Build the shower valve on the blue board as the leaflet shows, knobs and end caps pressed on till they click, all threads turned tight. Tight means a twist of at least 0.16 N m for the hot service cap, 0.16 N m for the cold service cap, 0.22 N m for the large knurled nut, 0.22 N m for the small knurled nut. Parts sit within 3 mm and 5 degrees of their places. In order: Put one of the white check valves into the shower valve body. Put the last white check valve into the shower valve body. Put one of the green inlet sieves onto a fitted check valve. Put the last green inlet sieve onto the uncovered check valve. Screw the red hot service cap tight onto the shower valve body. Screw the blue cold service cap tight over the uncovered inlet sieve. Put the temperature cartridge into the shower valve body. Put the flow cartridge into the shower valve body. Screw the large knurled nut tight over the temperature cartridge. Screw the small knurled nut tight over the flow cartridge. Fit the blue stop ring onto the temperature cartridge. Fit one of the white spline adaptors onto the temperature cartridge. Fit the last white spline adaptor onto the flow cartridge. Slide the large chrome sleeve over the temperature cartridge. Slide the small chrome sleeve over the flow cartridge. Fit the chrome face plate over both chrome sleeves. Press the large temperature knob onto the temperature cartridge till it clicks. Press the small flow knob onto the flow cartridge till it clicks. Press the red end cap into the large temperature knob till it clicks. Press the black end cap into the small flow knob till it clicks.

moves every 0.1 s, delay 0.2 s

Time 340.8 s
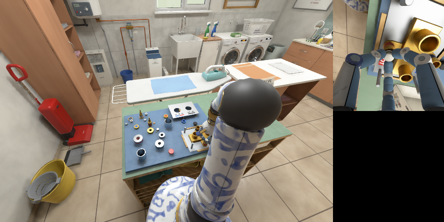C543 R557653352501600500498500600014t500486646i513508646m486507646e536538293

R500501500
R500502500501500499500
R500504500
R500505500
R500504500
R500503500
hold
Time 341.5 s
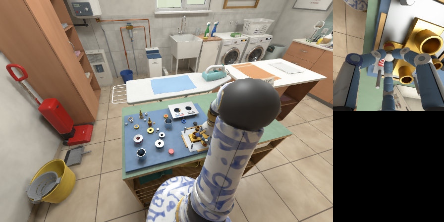C543 R557655352501600500498500600014t500486646i513508646m486507646e536538294

hold
Rt500503499i497498499m503498499
Rt500501500i499499500m501499500
Rt500499500i501500500m499500500
Rt500499500i501501500m499501500
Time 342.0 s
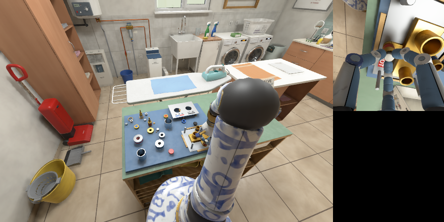C543 R557655352501600501498499600014t500486646i513508646m486507646e536538294

Rt500498500i502501500m498501500
Rt500497500i502502500m498502500
Rt500496500i504502500m497502500
hold
Rt500497500i502501500m499500500
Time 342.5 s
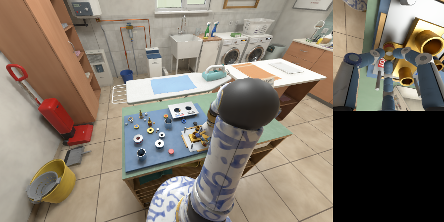C543 R557655352501600501498499600020t500483647i515509646m484509646e536538294

Rm500501500
Ri500500501
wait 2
R497487501499495501500t500497500i503501500m497502500
R491476504498489502500
R476476509497482503500t500497500
R461484515496476503500i501501500
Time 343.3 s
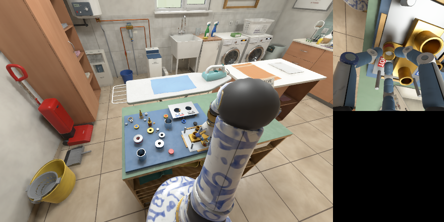C543 R556653352501600500495500600026t500479647i518511647m482511646e535538293

R453494519496473504500
R451502519496473505500
R451505519497473506500
R451506519497473506500
R451506519498473507500
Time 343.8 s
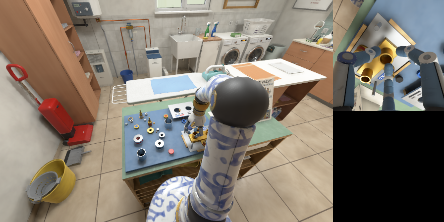C543 R535646360496600492452505587032t500476647i521512647m479512646e532539297

R450506519498473508500
R450506519499474508500
R451507519499474508500
R451507519499474508500
R453508518500475509500
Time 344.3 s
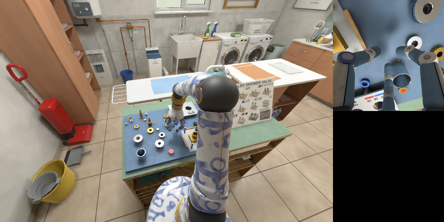C543 R507650371490598484414500551032t500476647i521512647m479512646e529546312

R463511514500480508500
R475512510500485506500
R488508505501492504500
hold
hold
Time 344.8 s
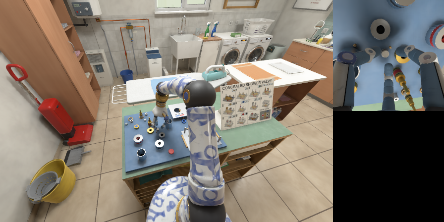C543 R484655379485596476401488511032t500476647i521512647m479512646e524558327

hold
hold
hold
R500506499
R499512499
R499514499
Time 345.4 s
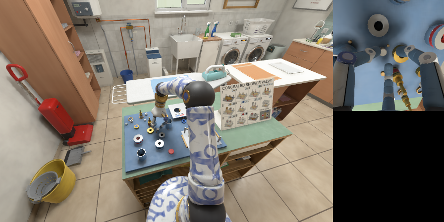C543 R483656379484596477401486509032t500476647i521512647m479512646e524558327

R500513499
R500509500
R500505500
R500502500
hold
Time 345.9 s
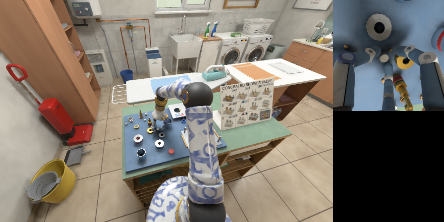C543 R483662379484596477401486509032t500476647i521512647m479512646e523561329

Rt500503500i497498500m502499500
Rt500505500i496497500m507496500
Rt500505500i496497500m504497500
Rt500505500i495497500m504497500
Rt500505500i495498500m504497500
Rt500503498i496498498m504498498
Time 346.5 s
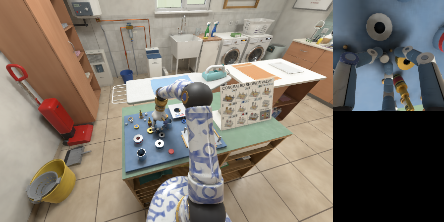C543 R483663379484596477401486509023t500480647i517510647m484510647e523561330

Rt500504498i496498497m506496497
Rt500503498
Rt500505499i496498499m505495498
hold
Ri498499500
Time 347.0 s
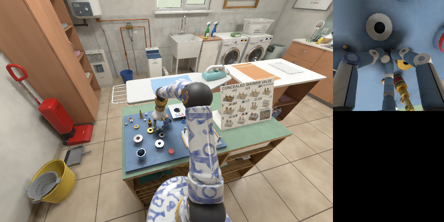C543 R483663379484596477401486509015t500483646i511506644m487510646e523561330

R500498500
R500492500500501499500t500505498m504494498
R501486500500504499500
R507491503500512500500
R512501507500518500500m503493497
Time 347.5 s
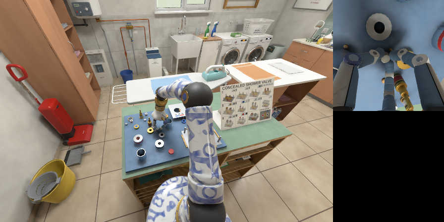C543 R483661379485596477401486510013t500483647i509505644m487510646e523560329

R511508506500515500500
R507511503500510500500
R502507501
R501503501t500504498m503495498
R500501500t500501500m501498500
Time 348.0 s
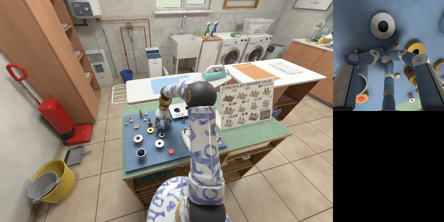C543 R487662381480596481406487533013t500483647i509505644m486509646e525559328

Rt500499500m499500500
Rt500499500i501501500m499501500
Rt500498499i502501500m498501499
Rt500497499i503502500
Rt500494500i507504501m495502500
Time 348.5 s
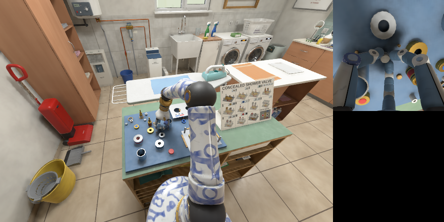C543 R487663381480596482407487533016t500482647i509506644m485510647e525559328

Ri509505501
Rt500497500i508504502m496501500
hold
Ri503502501
hold
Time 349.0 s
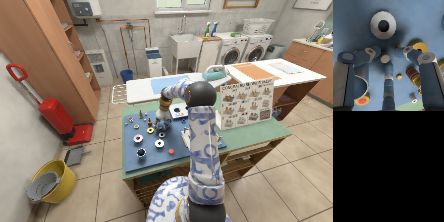C543 R487663381480596482407487533030t500476647i518511646m480512646e525559328

hold
R500494500501502499500
R500488500502505497500
R500488499505510492500t500504499i496497499m504497499
R500491500508516487500t500499500i501500500m499500500
R500494501509517486500t500503499i496498499m504498499
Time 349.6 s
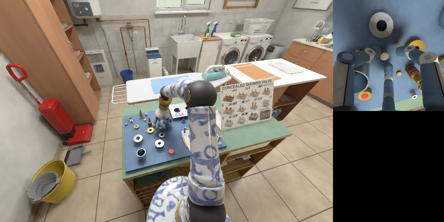C543 R487660381482597485408489538032t500476646i520512646m480512646e525557326

R502497502509515488500t500499501i502501501m498501501
R502499502505509493500i501501501m499501501
R500499500502503497500
R500500500
R500500500500500500500
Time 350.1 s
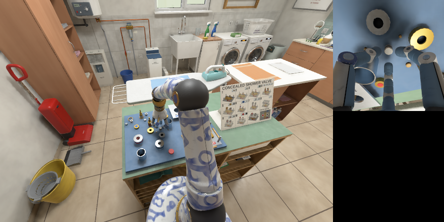C543 R488658382499600500419500559030t500477647i520511647m480511647e516552319

R500501500
R500504500
R500508500
R500510500
R500510500
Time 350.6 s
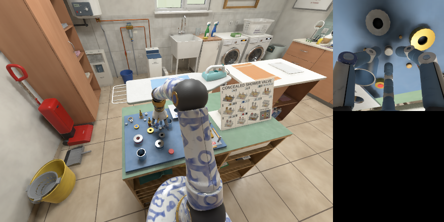C543 R488659382500600500419500559031t500477647i520512647m480512647e515552319

R500507499
R500504500
hold
hold
Rt500504500i497498500m503498500
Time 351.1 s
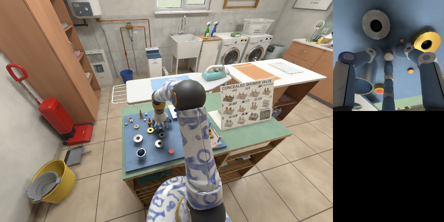C543 R488663382500600500419500559031t500477647i520512647m480512647e515554320

Rt500509500i492495500m508495500
Rt500513500i489494500m511494500
Rt500504498i495497498m505497498
Rt500501499i499499499m502499499
Rt500504498i495496497m505497497
Rt500506498i493496497m507496497
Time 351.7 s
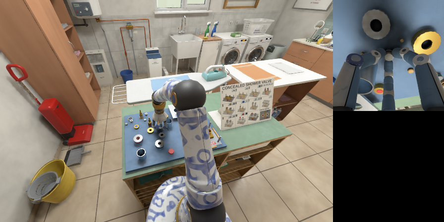C543 R488663382500600500419500559015t500485647i514508647m487508647e515554320

hold
hold
R501486499500501500500
R504472499500504500500
R515464499500507500500
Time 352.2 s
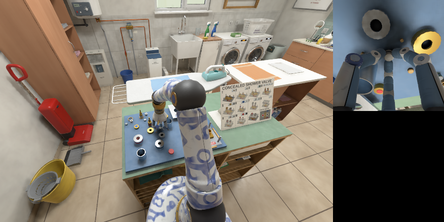C543 R488663382500600500419500559014t500486647i513508647m487507646e515554320

R528464500499510500500
R542473499499512500500
R550487499499512500500
R554496499500511499500
R555499499500511499500
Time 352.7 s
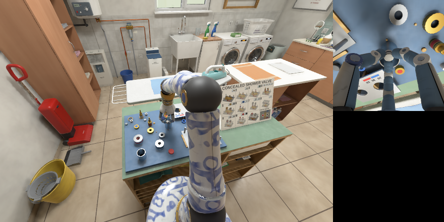C543 R503646382499600500431499572014t500486647i513508647m487507646e520547312

R555500498500512500500
R554501498500511500500
R554501498499511499500
R552500499499511499500
R542500499500509500500
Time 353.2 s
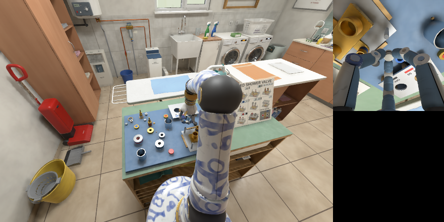C543 R537646381500600500450500587014t500486646i513508647m487507646e531545309

R531500499500506500500
R517500499500504499500
hold
hold
hold
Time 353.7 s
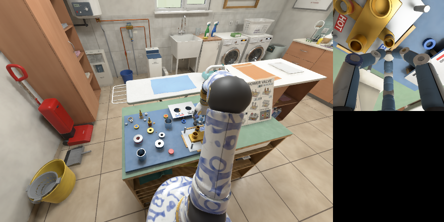C543 R551646381500600500460500591014t500486646i513508647m487507646e536545310

hold
R498507498
R496513496
R496514497
R498511498
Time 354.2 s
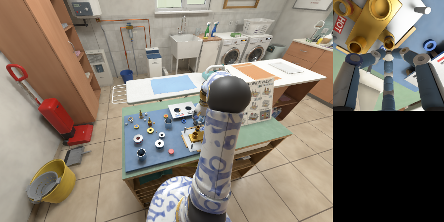C543 R551648380500600500459500591014t500486646i513508647m487507646e535545310

R499508499
R500505500
hold
hold
hold
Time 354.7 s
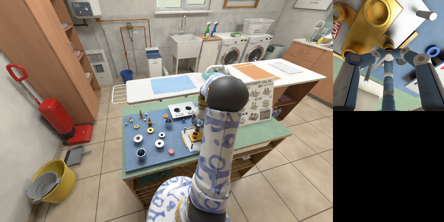C543 R550653379500600500459500591014t500486646i513508647m487507646e535546312

R500501499
R500503499
R500504499
R500505500
R500504500
R500503500
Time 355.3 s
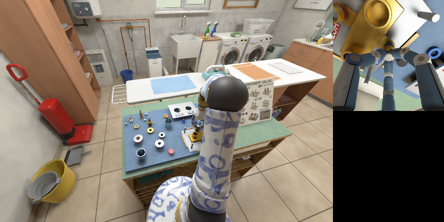C543 R550654379500600500459500591014t500486646i513508647m487507646e536547312

hold
hold
R500500500
Ri494495497m505497498
hold
hold
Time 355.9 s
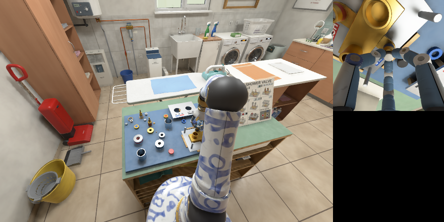C543 R550655379500600500459500591014t500486647i513508647m487507646e536547313

R500500500
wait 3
Rt500504499i495497498m504498499
Rt500501500i499499500m501499500
Rt500499500i501500500m499500500
Ri501501500m499501500
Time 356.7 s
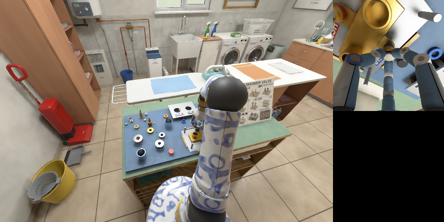C543 R550655379500600500459500591014t500485647i514507647m487507647e536547313

Rt500498499i502501499m498501499
Rt500497500m498501500
Rt500495500i504502500m496502500
Ri503502500
hold
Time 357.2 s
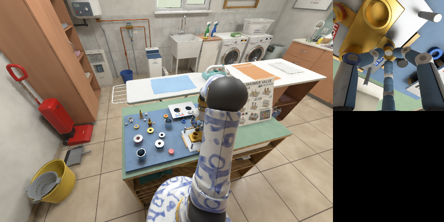C543 R550655379500600500459500591020t500482647i516509646m485509647e536547313

hold
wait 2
R492492502500498500500t500498500i502501500m498502500
R482485504500495500500
R468486508500492500500
R456489512500491500500
